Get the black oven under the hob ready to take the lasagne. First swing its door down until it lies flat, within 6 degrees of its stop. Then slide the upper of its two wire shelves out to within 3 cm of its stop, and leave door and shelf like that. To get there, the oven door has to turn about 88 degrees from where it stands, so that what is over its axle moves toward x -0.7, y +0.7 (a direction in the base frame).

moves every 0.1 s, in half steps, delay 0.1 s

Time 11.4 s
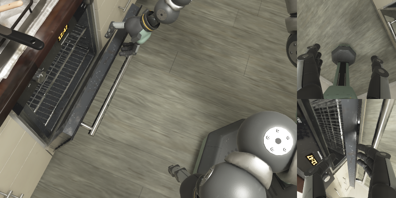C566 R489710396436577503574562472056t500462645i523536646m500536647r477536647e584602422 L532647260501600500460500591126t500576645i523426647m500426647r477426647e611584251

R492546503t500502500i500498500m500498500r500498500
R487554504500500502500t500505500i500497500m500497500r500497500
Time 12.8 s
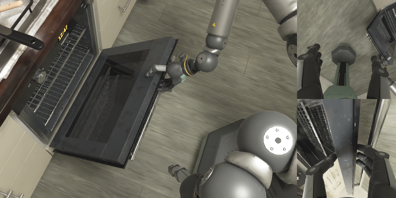C566 R530754381430571502568568474051t500465645i523534647m500534647r477534647e581646435 L532647260501600500460500591126t500576645i523426647m500426647r477426647e611584251

R560582481503500506500
R556586482503498508500r500501500
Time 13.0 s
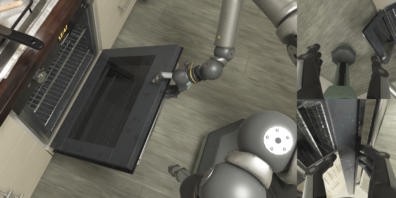C566 R537764379429570503567570475052t500465645i523534646m500534647r477535647e588664437 L532647260501600500460500591126t500576645i523426647m500426647r477426647e611584251

R548588483501498508500t500499500i500501500m500501500
R542590484501500506500
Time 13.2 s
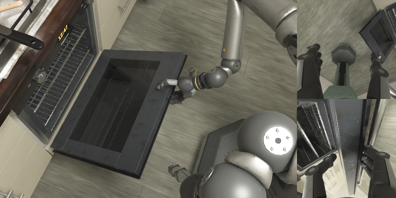C566 R542774377427568503566571476053t500464645i523534647m500535647r477536647e595678435 L532647260501600500460500591126t500576645i523426647m500426647r477426647e611584251

R536592485501500506500t500496500i500504500m500504500r500502500
R532594488501498506500t500499500i500501500m500501500r500499500
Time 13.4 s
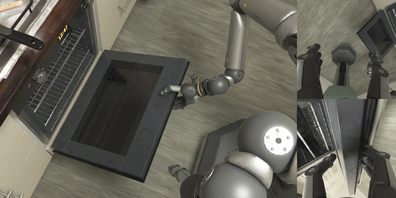C566 R546784375425567503564573476055t500464645i523535646m500536647r477537647e601689432 L532647260501600500460500591126t500576645i523426647m500426647r477426647e610584251

R527596491501498506500t500496500i500504500m500503500r500502500
R521596494t500499500i500501500m500499500r500500499
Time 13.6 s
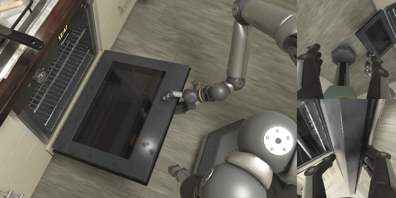C566 R549795374424565503562575477057t500462645i523536647m500537647r477539647e607698427 L532647260501600500460500591126t500576645i523426647m500426647r477426647e610584251

R515588495501500504500t500496500i500504500m500503500r500503500
R511574496t500499500i500501500m500501500r500500499
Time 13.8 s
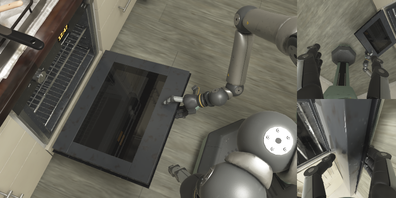C566 R551806373423563503561576477059t500461645i523538646m500538647r477541646e610705422 L532647260501600500460500591126t500576645i523426647m500426647r477426647e610584251

R506560499500500502500t500496500i500504500m500504500r500502500
R502550502t500493500i500506500m500506500r500505500
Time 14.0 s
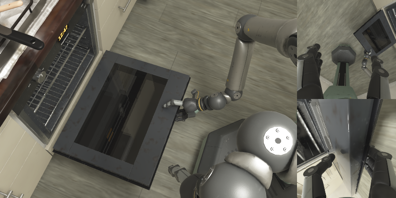C566 R551813373422563503560576477062t500460645i523539646m500540647r477541646e612710418 L532647260501600500460500591126t500576645i523426647m500426647r477426647e610584251

R502540502500500502500t500493500i500506500m500507500r500507500
R502534500m500504500r500504500
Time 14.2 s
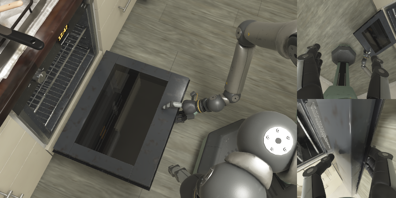C566 R552818373421562503560577478070t500456645i523543647m500544647r477545646e614713415 L532647260501600500460500591126t500576645i523426647m500426647r477426647e610584251

R502524500r500501500
Rr500499500
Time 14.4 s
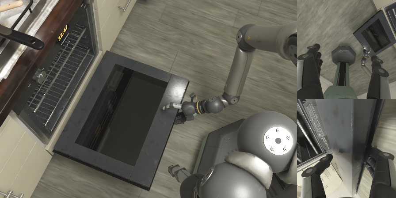C566 R552821373421562503560577478074t500454645i523545647m500545647r477547646e614715413 L532647260501600500460500591126t500576645i523426647m500426647r477426647e610584251

Ri500501500
R500498500
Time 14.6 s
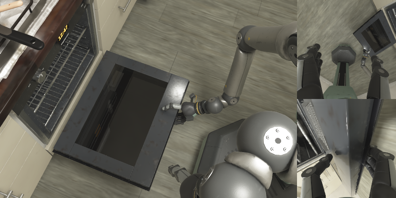C566 R552821373422562503560577478074t500454645i523545647m500545647r477546646e614715413 L532647260501600500460500591126t500576645i523426647m500426647r477426647e610584251

hold
R511496496
R528496489
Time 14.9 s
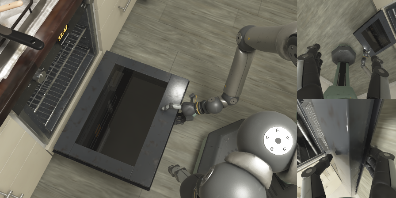C566 R552821373421562503560577478074t500453645i523545647m500545647r477546646e614715413 L532647260501600500460500591126t500576645i523426647m500426647r477426647e610584251

R544494484
R549488481
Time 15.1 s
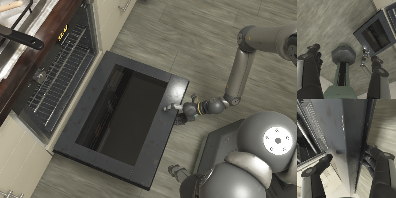C566 R556821372422562503560577478074t500453645i523545647m500545647r477546646e617715413 L532647260501600500460500591126t500576645i523426647m500426647r477426647e610584251

R540462485
R517428493t500501500i500499500
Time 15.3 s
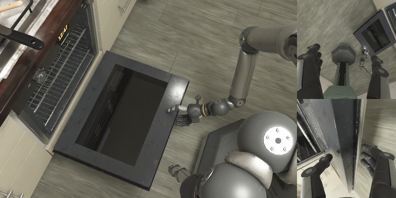C566 R561819369422562503560577477074t500453645i523545647m500545647r477546646e619714414 L532647260501600500460500591126t500576645i523426647m500426647r477426647e610584251

R488408502t500504500i500496500m500496500r500496500
R467406510500500502500t500508500i500493500m500493500r500492500
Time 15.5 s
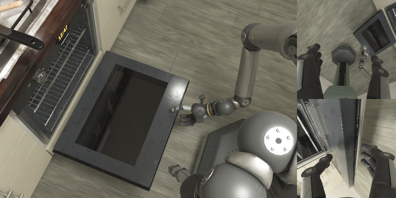C566 R562810369422562503560577477074t500454645i523545647m500545647r477546646e617710419 L533647260501600500460500591126t500576645i523426647m500426647r477426647e610584251

R444420516503500504500t500510500i500490500m500490500r500490500
R423442522503502504500t500512500i500489500m500489500r500489500
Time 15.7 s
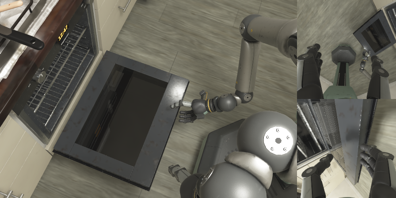C566 R557800371422562503560577478065t500458645i523541647m500541647r477541646e612704424 L532647260501600500460500591126t500576645i523426647m500426647r477426647e610584251

R409456527503502506500t500512500i500488500m500488500r500488500e445462520
R408464529503502506500t500512500i500488500m500488500r500488500
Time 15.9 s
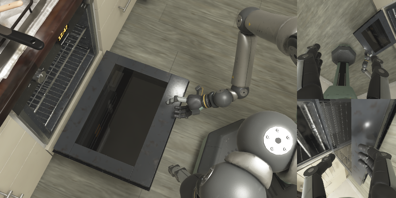C566 R547794374421561505559578478053t500464645i523534647m500534647r477535646e606700426 L532647260501600500460500591126t500576645i523426647m500426647r477426647e610584251

R408464529503502504500t500504500i500498500m500498500r500498500
R408464529503502504500t500515496i500492498m500492498r500493498
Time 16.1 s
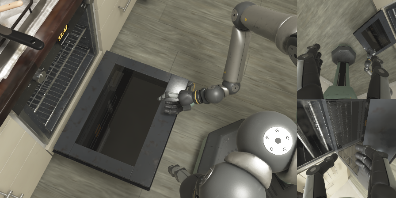C566 R537791377420559506557579479039t500470645i523527647m500528647r477528646e601696428 L532647260501600500460500591126t500576645i523426647m500426647r477426647e610584251

R407464527503502504500t500502500i500498500m500498500r500498500
R408464529503504504500t500502500m500498500r500499500
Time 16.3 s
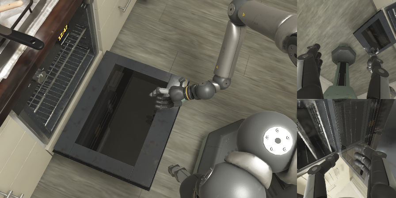C566 R527787380419558507556580479032t500476644i523525646m500525646r477526646e597692429 L532647260501600500460500591126t500576645i523426647m500426647r477426647e610584251

R406462529503504504500t500512497i500493499m500493499r500493499
R407464527503502504500t500499501i500499501m500499501r500500501
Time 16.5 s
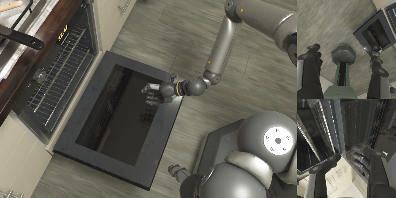C566 R516784383418557509554581479032t500476644i523525646m500525646r477526646e593688430 L532647260501600500460500591126t500576645i523426647m500426647r477426647e611584251

R406462529503502504500t500502500i500499500m500499500r500499500
R410464529502502502500t500494502i500502501m500502501r500501501
